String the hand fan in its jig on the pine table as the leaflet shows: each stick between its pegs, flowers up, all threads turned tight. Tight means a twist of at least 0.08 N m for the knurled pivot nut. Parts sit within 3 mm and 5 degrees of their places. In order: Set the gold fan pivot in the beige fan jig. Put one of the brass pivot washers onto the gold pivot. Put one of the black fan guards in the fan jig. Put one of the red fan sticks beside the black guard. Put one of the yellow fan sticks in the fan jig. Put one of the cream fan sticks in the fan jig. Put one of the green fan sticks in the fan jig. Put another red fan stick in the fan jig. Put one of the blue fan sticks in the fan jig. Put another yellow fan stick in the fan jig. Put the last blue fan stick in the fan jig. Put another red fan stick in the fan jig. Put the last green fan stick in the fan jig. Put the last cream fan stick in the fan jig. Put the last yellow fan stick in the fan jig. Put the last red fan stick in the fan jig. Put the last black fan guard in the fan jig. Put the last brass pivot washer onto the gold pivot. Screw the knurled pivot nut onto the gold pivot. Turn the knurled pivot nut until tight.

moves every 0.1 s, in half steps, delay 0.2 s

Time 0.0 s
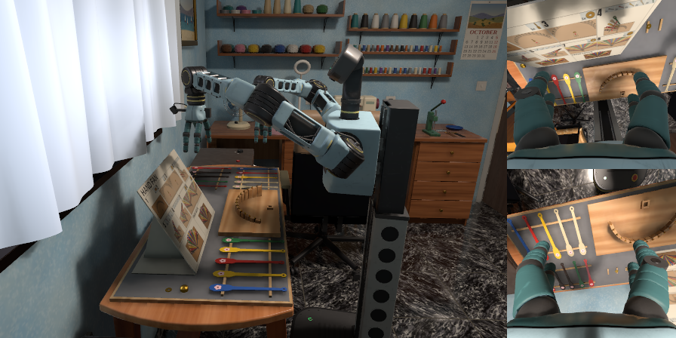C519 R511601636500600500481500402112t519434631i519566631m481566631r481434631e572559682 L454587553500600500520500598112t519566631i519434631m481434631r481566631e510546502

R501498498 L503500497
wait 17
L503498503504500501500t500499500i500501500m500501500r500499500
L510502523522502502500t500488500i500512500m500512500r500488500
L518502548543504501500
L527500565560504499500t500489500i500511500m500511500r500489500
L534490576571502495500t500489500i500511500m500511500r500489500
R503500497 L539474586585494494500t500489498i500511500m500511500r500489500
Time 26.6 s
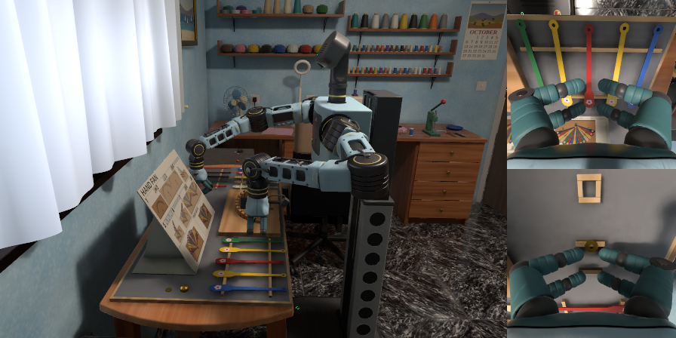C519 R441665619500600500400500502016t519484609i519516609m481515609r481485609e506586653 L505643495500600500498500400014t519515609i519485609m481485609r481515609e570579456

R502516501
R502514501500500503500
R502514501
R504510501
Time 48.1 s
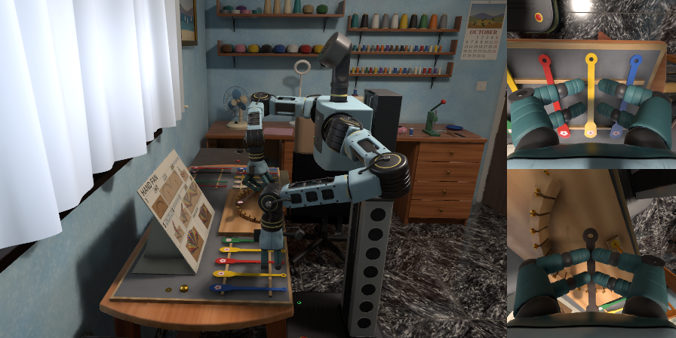C519 R508647591508600497588491453001t519491608i519508608m481509608r481491608e509572667 L515660479500600500498500400014t519515609i519485609m481485609r481515609e587583467

R522512466
R513508484497498500500
hold
hold
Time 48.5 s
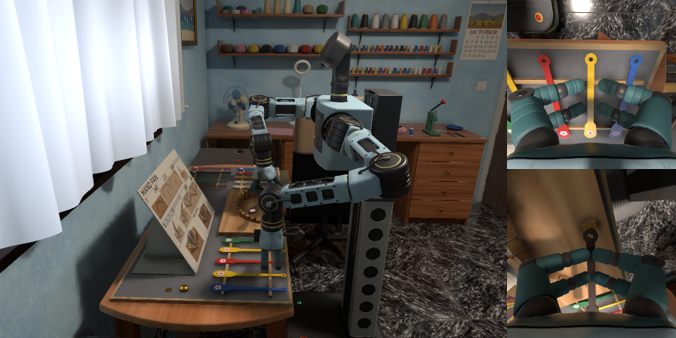C519 R515649579510599497592490463001t519491608i519508608m481509608r481491608e507574655 L515660479500600500498500400014t519515609i519485609m481485609r481515609e587583467

hold
Rm500495496
Rt500502499
hold
hold
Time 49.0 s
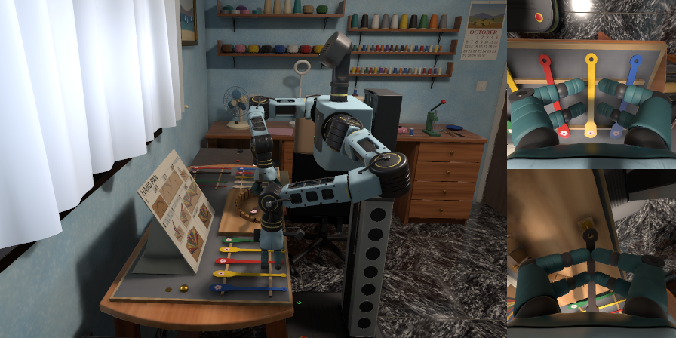C519 R515649578510599496592490463001t519491608i519508608m481509608r481491608e507574654 L515660479500600500498500400014t519515609i519485609m481485609r481515609e587583467

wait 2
R500500500
R498502499500502500500
R498504499
R500506500
R500508503
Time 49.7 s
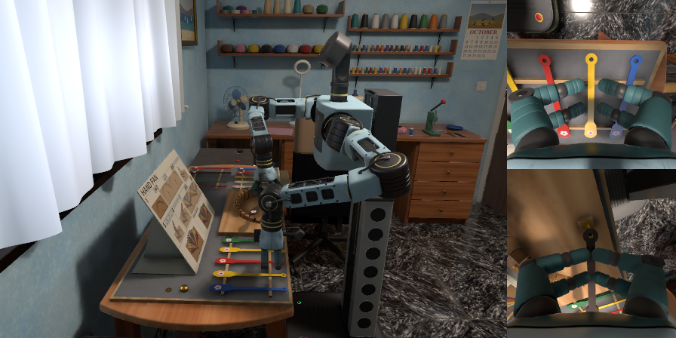C519 R515649578510599496592489463001t519491608i519508608m481509608r481491608e507574654 L515660479500600500498500400014t519515609i519485609m481485609r481515609e587583467

R500510503
R500510503
R502510501
R503508503
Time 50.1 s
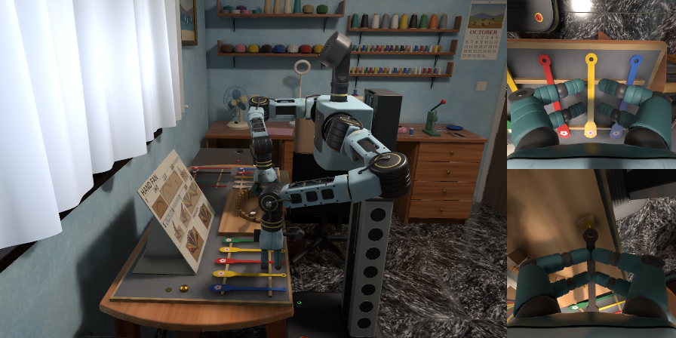C519 R515651578510599496592489463001t519491608i519508608m481509608r481491608e507575654 L515660479500600500498500400014t519515609i519485609m481485609r481515609e587583467

R503508503
R503510503
R503512503
R503512500r500505496
